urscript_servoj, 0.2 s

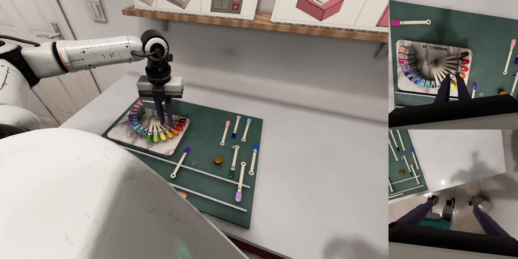R joints 117 42 -79 117 -58 105 -99, 325 -152 301, 0 0 -100, 0 -100 0, 128. L joints 68 83 -70 109 -93 89 65, 385 435 77, 0 0 -100, 64 -77 0, 18. Torso joints 391. Base. Camera 128 55 501, 50 48 -72, 69 -73 0
servoj([2.0398, 0.7267, -1.3762, 2.0357, -1.0115, 1.8401, -1.7194]) # right
rq_move(0) # right
servoj([1.1953, 1.4433, -1.2257, 1.8963, -1.6207, 1.5601, 1.1346]) # left
rq_move(219) # left
set_torso([0.391])
set_base([0.000, 0.000, 0.0000])

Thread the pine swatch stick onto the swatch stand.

servoj([1.2992, 1.2707, -1.3142, 1.9111, -1.6441, 1.5948, 1.2524]) # left
